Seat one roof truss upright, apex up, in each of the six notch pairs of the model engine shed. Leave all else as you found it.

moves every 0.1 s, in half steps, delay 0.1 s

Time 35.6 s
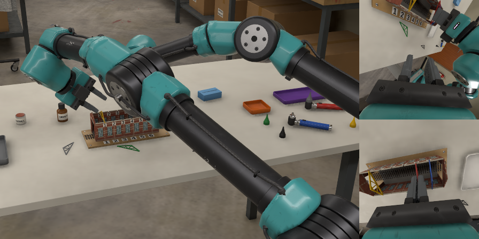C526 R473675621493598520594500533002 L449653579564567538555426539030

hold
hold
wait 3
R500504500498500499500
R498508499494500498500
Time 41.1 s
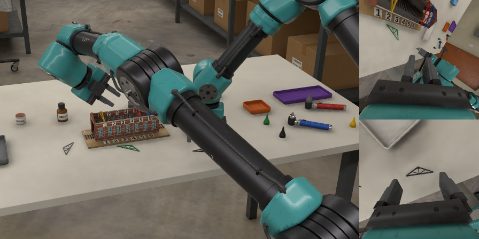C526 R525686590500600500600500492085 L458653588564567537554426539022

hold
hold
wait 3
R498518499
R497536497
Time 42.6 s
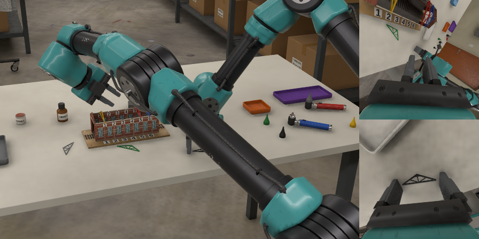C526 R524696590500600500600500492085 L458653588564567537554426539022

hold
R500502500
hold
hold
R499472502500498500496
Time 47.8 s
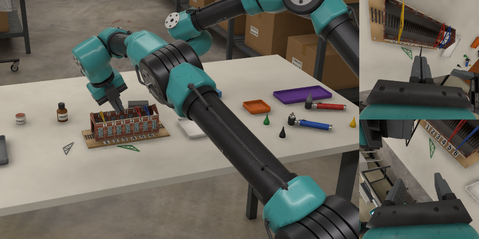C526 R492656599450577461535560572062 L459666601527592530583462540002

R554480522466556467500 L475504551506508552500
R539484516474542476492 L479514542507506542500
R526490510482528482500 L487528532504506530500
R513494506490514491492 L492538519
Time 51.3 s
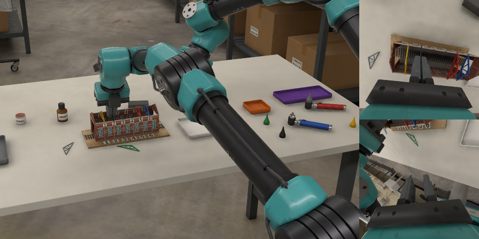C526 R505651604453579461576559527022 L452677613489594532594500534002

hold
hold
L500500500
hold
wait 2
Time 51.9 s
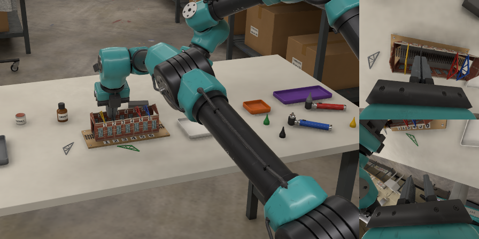C526 R505651604453579461576559527022 L452677613489594532594499534002

L500500500500500500513
hold
hold
hold
R492500500 L500492500
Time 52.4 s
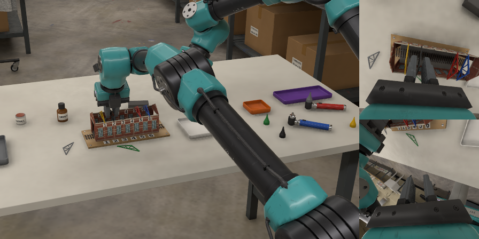C526 R505651604453579461576559527022 L452677613489594532594499534015

R475500501 L500472500
R456500502 L497452495500496500500
R437500501 L490444483498486499497
R433502501 L477454466496468499500
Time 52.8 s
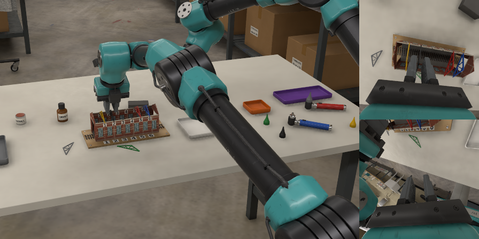C526 R501651604453579461576559527022 L452673613489594532594499535015

R443502502 L458476444496446499497
R462500501 L439502430496432499496
L427530435498428499500
R496500499 L423556449499432502497
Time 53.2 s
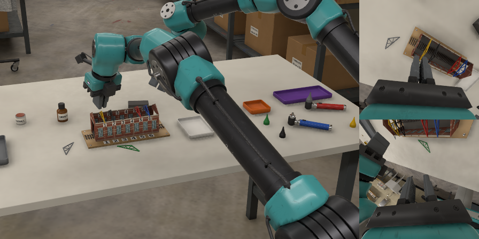C526 R487651605453579461576559527022 L443666602479595523574500567005

L424570461501440504500
L431570472503452505500
L451558484503466505500
L469538491501478502500
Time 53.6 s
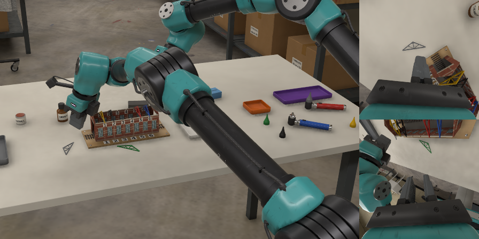C526 R487651604453579461576559527022 L429678593470595513541501591000

L487516496
hold
hold
hold
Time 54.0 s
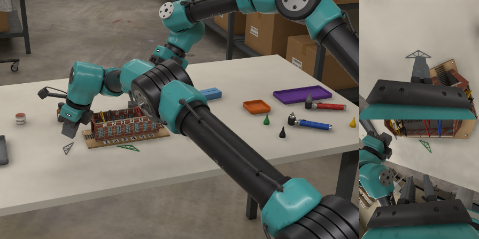C526 R487651604453579461576559527022 L423684591467594509529501596000

hold
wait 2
L486518504502500501500
L474536509
L474544509
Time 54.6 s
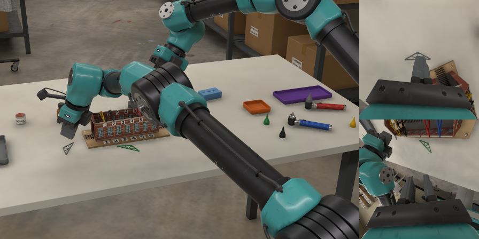C526 R487651604453579461576559527022 L421687592467594510529500596000

L481534507
L489526503
L496516501
L500508500
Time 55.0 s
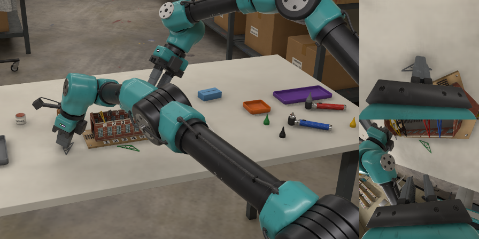C526 R487651604453579461576559527022 L418694593467594510529500596000

L500504500
hold
hold
L502506492
L507506477
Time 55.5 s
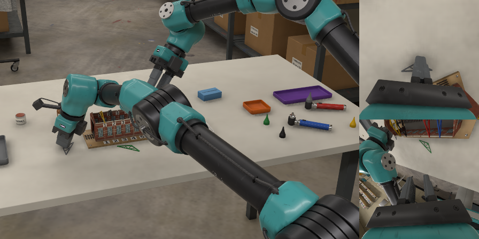C526 R487651604453579461576559527022 L418694593467594510529500596000

L509508463
L510508457
L510508457
L510508459
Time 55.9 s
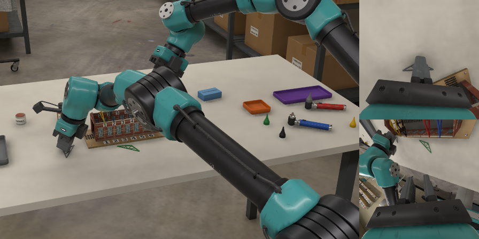C526 R487651604453579461576559527022 L419694587467594510529500596000

L506508471
L502508486
hold
hold
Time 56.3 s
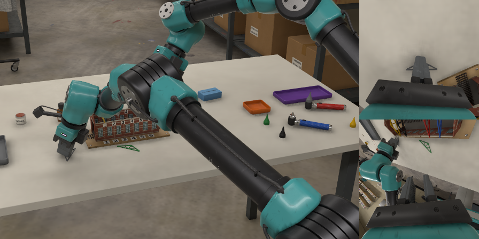C526 R487651604453579461576559527022 L421694581467594510529499596000

hold
R480500484502500501500 L500484500
R462500466 L501464498498498499539
R458500459 L504460499496488491500
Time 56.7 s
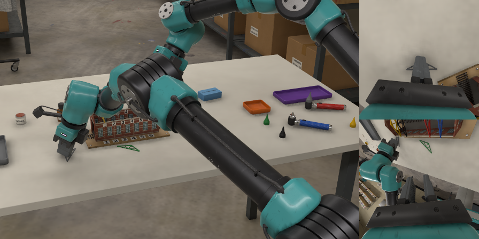C526 R485651603453579461576559527022 L421693581467594510529500596000

R466500467 L513472500492480477540
R477500479 L520488497491480468540
L521496498492482464540
L519500499495488467540
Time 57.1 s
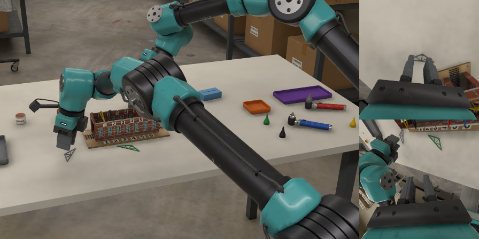C526 R478651596453579462576559527022 L423687580481598503517501598029

L513500500497492474540
L506500500498496485539
hold
hold
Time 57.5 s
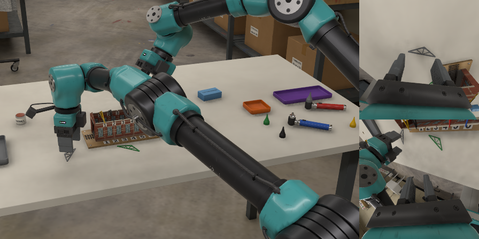C526 R478651596453579462576559527022 L426687580500600500511500599065

hold
hold
hold
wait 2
L501518504502502501500
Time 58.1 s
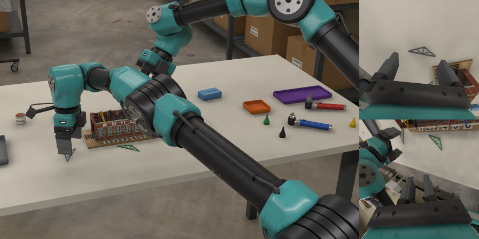C526 R478651596453579461576559527022 L426687580500600499511501599086

L501536511502504501500
L499540510500504500500
L498530506500504500500
L499520502
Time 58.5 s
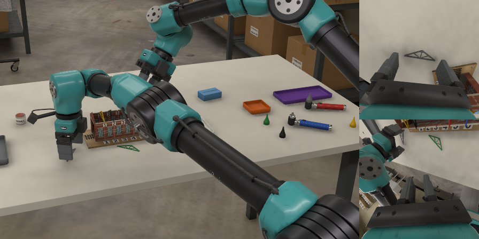C526 R478651596453579462576559527022 L427693582500600500513500599086

L501514502
L499508502
hold
hold
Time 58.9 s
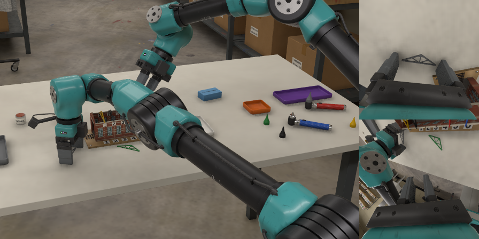C526 R478651596453579461576559527022 L426696582500600500514500599086

L500502500500500500485
hold
hold
hold
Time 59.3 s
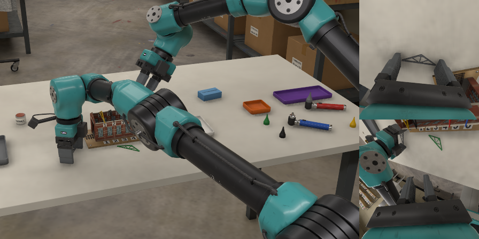C526 R478651596453579461576559527022 L427696582500600500514500599075

hold
hold
L499476496
L505452491502506499500
L520446495507530490500
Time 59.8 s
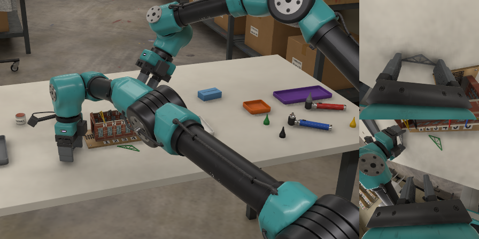C526 R478651596453579461576559527022 L427693581500600500515500599075

L537460500512554481500
L547470503516566475500
L549472504518568474500
L550478506522568475500
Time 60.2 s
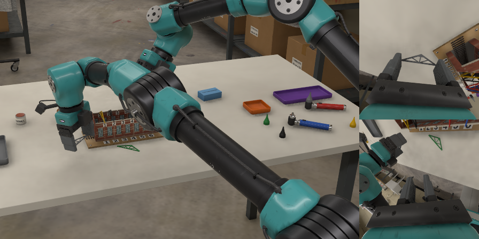C526 R478651596453579461576559527022 L435684582516599507551486585075

L550476506526568476500
L550476506530568477500
L548476506533566480500
L546476505539564482500
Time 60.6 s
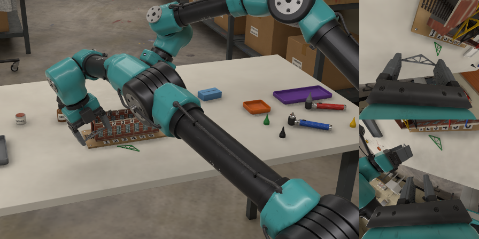C526 R478651596453579461576559527022 L446679583537592513581461544075

L546476507542562483500
L546476507544560484500
L546476505546558484500
L546474505552556486500
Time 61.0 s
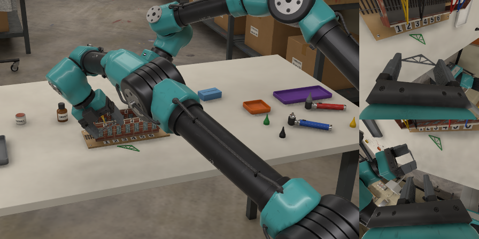C526 R478651596453579461576559527022 L456674585555581520584446489075

R499504498 L546474507556552487500
R491520489 L544476507555550489500
R483538480501500498500 L540476505553544490500
R480544475 L532480503544534492500
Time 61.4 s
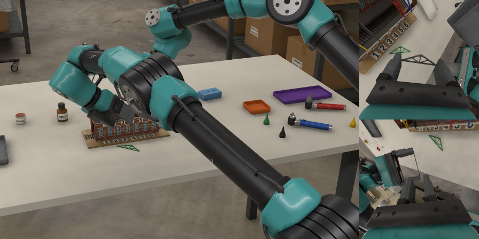C526 R476654594453579461576559527022 L466668586570567526565455439075

R480542475 L522486502531524494500
R483536478 L510494501516512496500
R487528482 L504498501504504499500
R493516488
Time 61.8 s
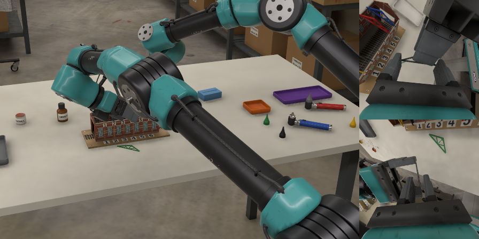C526 R472662589453580462577558527022 L470666586576559527553467422075

R497504495 L500500500500500500500
hold
hold
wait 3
R500500500498500499478
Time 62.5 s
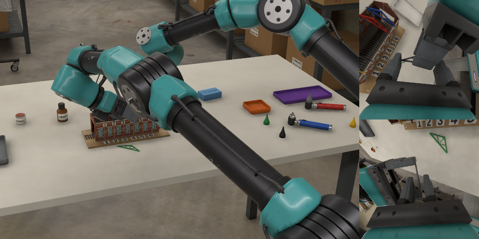C526 R472664588453580462577558527022 L470666586576559527553467422075

hold
R500502500500500500500
R500500500
hold
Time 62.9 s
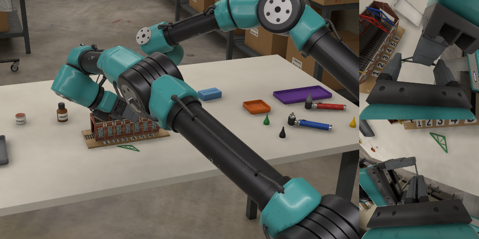C526 R472664588453579461577558527002 L470666586576559527553467422075

hold
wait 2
L500500500500500500511
hold
hold
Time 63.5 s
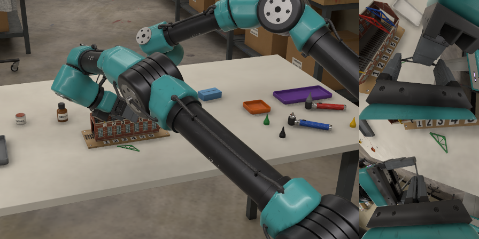C526 R471664588453579461577558527002 L470666586576558527553467422079

hold
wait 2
R511500520506500495500 L481488492498498499500
R517502540512498487500 L461476484492492498492
R505504556523498478500 L449474475474476495500
